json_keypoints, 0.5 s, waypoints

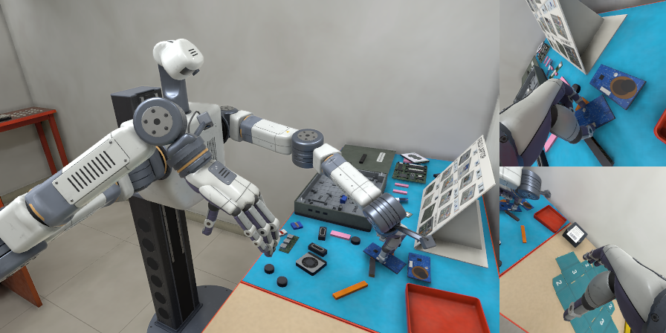R 459 -340 304, 0 0 -100, 99 17 0, 96, tips 15 -12 123, 21 106 124, 4 106 125, -13 107 122, -28 104 102. L 672 78 25, -15 7 -99, -32 -95 -2, 23, tips 15 -19 124, 15 -70 125, 7 -44 66, -10 -40 59, -21 -40 53. Base. Camera 702 -708 628, -46 79 -41, 87 48 -5
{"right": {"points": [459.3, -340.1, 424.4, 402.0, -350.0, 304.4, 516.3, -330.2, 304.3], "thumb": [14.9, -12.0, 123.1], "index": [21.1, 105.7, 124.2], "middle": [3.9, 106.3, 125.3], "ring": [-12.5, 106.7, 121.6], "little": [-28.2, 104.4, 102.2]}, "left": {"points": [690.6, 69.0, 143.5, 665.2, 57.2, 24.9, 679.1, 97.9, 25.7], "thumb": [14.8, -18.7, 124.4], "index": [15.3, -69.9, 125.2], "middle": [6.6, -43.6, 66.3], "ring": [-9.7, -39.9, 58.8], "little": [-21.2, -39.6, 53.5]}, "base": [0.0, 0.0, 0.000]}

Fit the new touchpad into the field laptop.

{"right": {"points": [459.7, -339.9, 424.2, 402.4, -349.7, 304.3, 516.7, -330.0, 304.1]}, "left": {"points": [686.9, 76.6, 179.2, 663.9, 72.5, 60.6, 674.0, 99.2, 61.2], "thumb": [15.9, -31.0, 122.5], "index": [16.4, -60.0, 123.1], "middle": [6.6, -44.1, 63.6], "ring": [-9.7, -41.4, 56.7], "little": [-21.3, -41.0, 51.5]}, "base": [0.0, 0.1, 0.000]}
